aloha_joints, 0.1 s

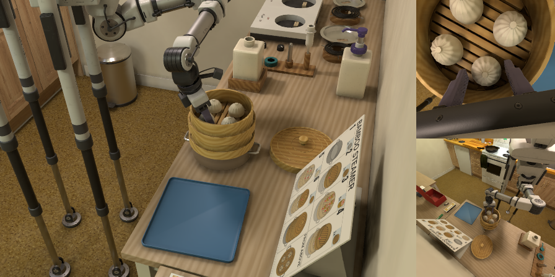R joints -9 104 93 126 94 94 -136, 540 -288 163, 31 12 -94, 35 -94 -1, 60. Torso joints 668. Base. Camera 537 -1369 972, 0 77 -64, 100 -3 -3
[-0.165, 1.808, 1.618, 2.195, 1.632, 1.640, -2.373, 0.54, 0.668, 0.000, 0.000, 0.000]

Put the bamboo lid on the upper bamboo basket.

[-0.180, 1.850, 1.543, 2.181, 1.560, 1.673, -2.344, 0.54, 0.668, 0.000, 0.000, 0.000]
